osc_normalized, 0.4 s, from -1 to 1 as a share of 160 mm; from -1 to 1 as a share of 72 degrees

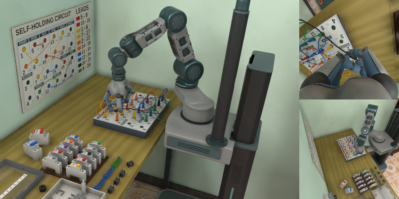R 403 91 99, -3 -10 -99, 94 32 -7, 0, tips 0 28 121, 10 0 157, 0 42 158, -10 0 157. Base. Camera -162 1314 870, 29 -83 -47, -93 -36 6

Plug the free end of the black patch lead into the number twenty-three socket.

[-0.041, -0.577, 0.131, 0.022, -0.009, -0.214, 1.00, 0.000, 0.000, 0.000, 0.000, 0.000, 0.000, 0.000, -0.006, -0.003, 0.000, 0.000, 0.000, 0.000, 0.000, 0.000]
